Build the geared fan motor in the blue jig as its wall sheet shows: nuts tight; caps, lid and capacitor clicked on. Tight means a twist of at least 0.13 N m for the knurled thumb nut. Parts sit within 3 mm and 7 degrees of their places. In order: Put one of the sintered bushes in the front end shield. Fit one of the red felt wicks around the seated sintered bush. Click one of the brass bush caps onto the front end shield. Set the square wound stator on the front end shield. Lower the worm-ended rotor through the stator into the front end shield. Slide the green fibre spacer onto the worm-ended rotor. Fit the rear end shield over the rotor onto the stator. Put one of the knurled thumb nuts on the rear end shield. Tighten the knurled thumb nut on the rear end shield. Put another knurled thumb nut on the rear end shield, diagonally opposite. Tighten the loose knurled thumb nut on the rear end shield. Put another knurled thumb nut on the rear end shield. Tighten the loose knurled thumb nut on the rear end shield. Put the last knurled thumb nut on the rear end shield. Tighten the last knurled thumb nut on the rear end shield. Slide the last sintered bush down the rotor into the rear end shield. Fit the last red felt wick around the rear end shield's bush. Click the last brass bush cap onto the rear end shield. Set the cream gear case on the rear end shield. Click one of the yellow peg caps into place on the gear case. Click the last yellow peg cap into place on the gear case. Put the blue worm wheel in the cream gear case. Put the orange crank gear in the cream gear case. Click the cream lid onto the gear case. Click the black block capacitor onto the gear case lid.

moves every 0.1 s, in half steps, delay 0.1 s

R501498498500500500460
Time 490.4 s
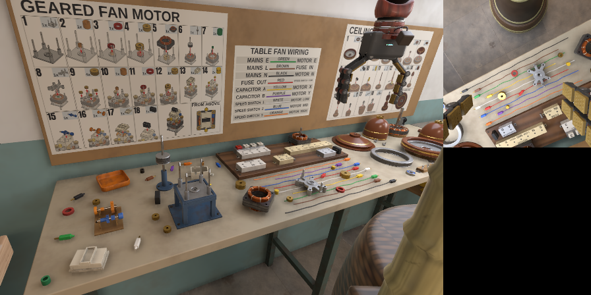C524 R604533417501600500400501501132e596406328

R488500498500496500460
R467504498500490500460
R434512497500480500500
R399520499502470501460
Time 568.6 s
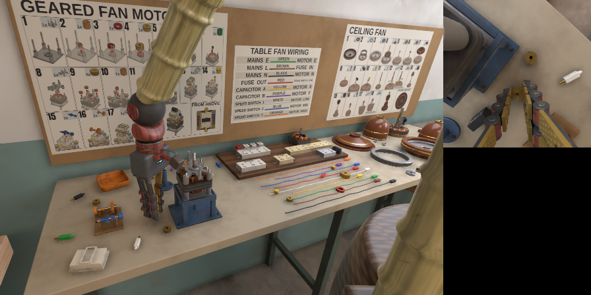C524 R460601382499600500458500409017e520452345

R522376511500450500500
R527370515500436500500
R528374518501428498500
R530384518501426498500
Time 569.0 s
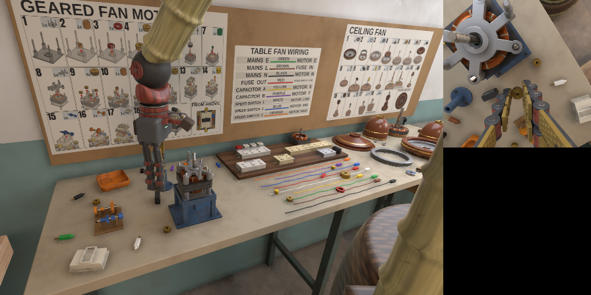C524 R464578385499600500490500400017e530437341

R532406519501422498500
R534428519501418498500
R536450520501416498500
R535462522501416498500
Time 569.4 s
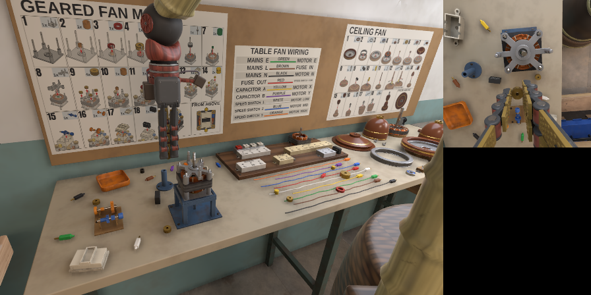C524 R470558389499600500544501410017e540427338

R536472520501416498500
R536478520500416500500
R534486517500416500500
R536490518500416500500
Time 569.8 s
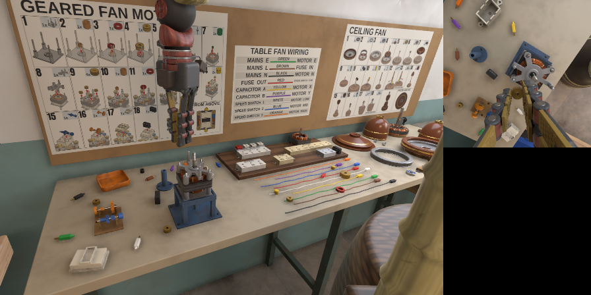C524 R477553394500600500588500452017e545423338

R536496520500416500500
R534500519502418501500
R534512519503420499500
R530520516503426499500
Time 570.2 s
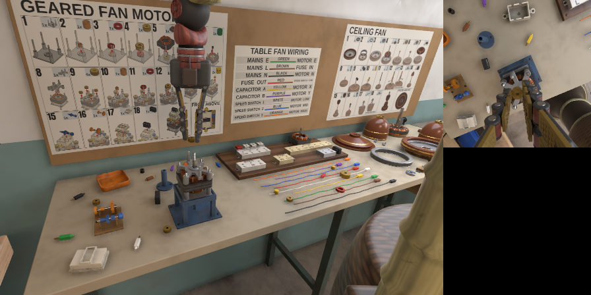C524 R484552398500600499599500510017e549422339

R523524512500446500500
R515522507500468500500
R508512501500484500500
hold
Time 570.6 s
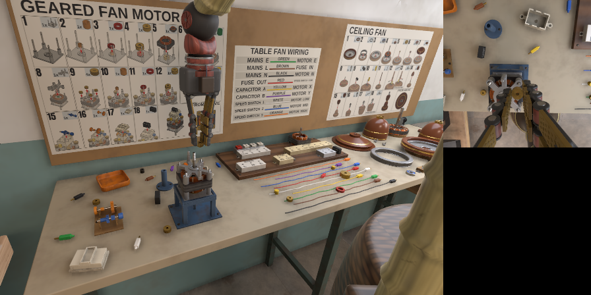C524 R489557401500600500587500549017e549424342

hold
hold
hold
R503506499
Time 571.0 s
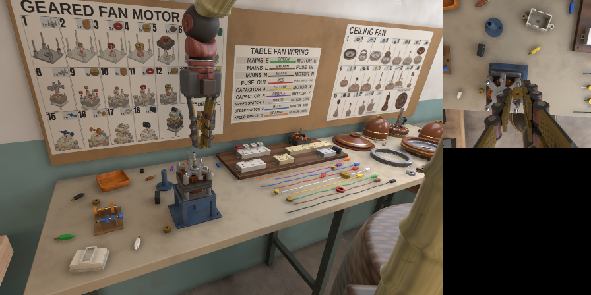C524 R489558401500600500586500551017e549424342

R503516499
R503528497
R503530497
R503528497
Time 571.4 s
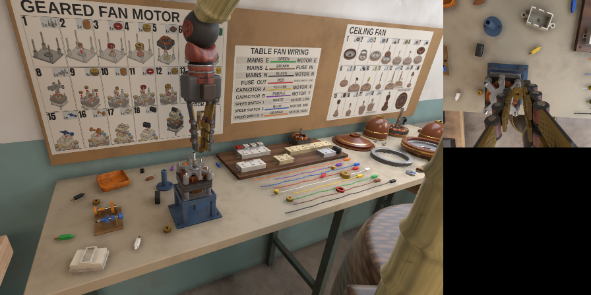C524 R489562401501600500586500551017e548426343

R503518499
R503510499
R503504497502506501500
R503500497500530500500
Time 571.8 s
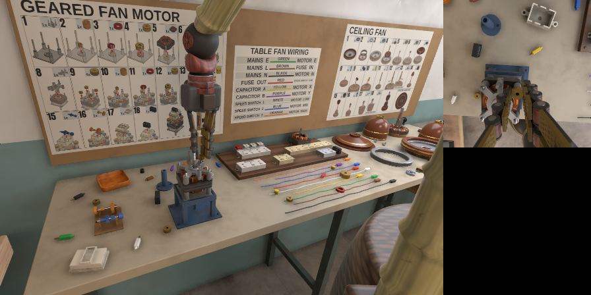C524 R489567401501600500586500551017e546428345

R503498499500558500500
R503498499500588500500
R503498499500608500500
R503498499500618500500
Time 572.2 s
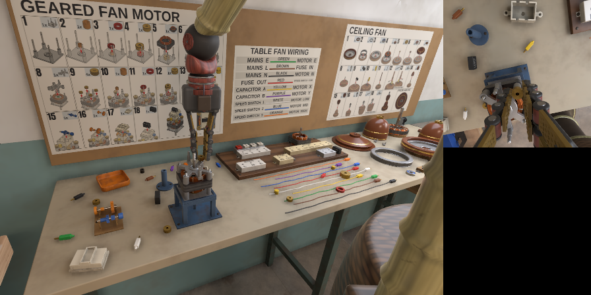C524 R489567401500600500599500515017e546428345

R503498499500620500500
R503498499500620500500
R503498499500620500500
R503498497500618500500
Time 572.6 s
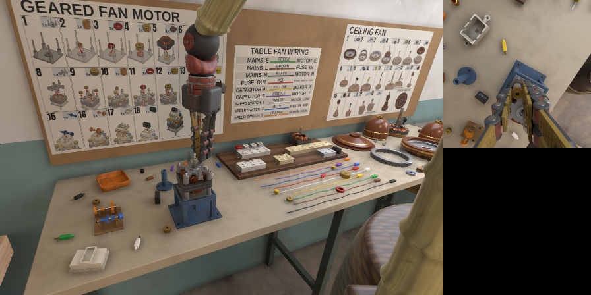C524 R489567401500600500576500435017e546428345

R503498497500618500500
R503498497500620500500
R503498497500618500500
R503498497500600500500
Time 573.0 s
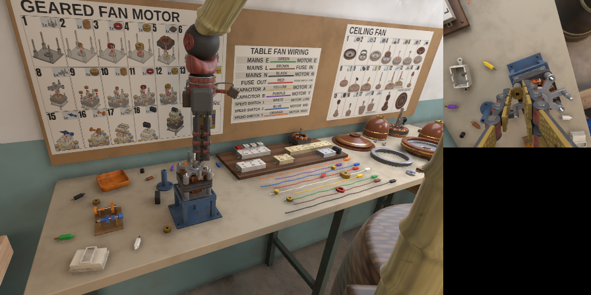C524 R490567401500600500500500400017e546428345

R503498497500578500500
R503498497500546500500
hold
hold
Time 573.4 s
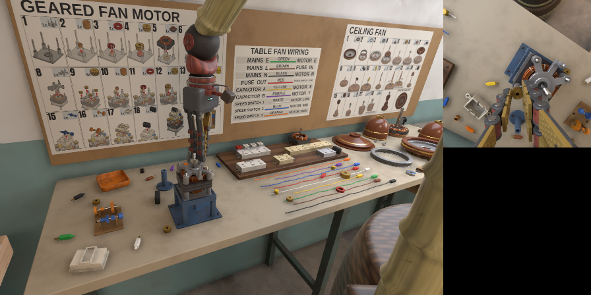C524 R490567401500600500446500416017e546428345

hold
R503498497500500500510
R503498497500500500507
hold
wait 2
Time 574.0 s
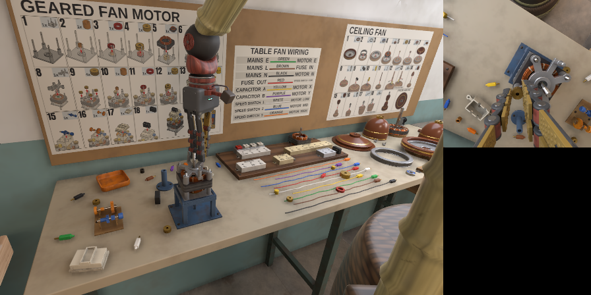C524 R490567401500600500445500417020e546428345

hold
hold
hold
hold
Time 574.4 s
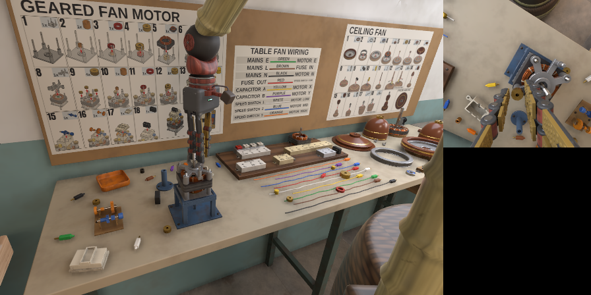C524 R490568401500600500445500416024e546428345

hold
R501494498500470500500
R501492498500438500500
R503490499500410500500
R503488499500392500500
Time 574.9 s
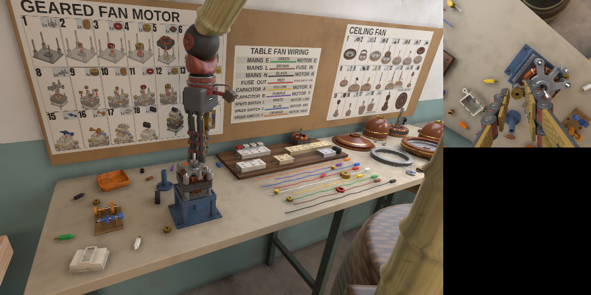C524 R490567401500600500464500407024e546428345

R503488499500382500500
R503490499500380500500
R503494499500382500500
R503496499500382500500
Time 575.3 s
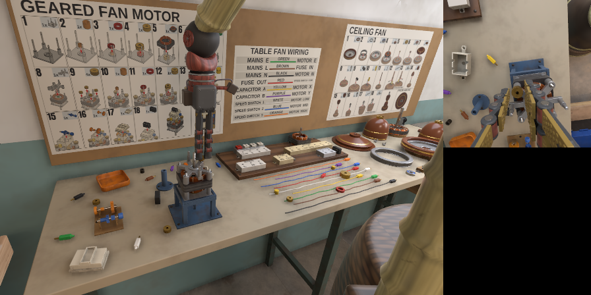C524 R490566401501600500543500410024e547427345

R501498498500380500500
R501500496500380500500
R501502496499380502500
R501504496499384502488
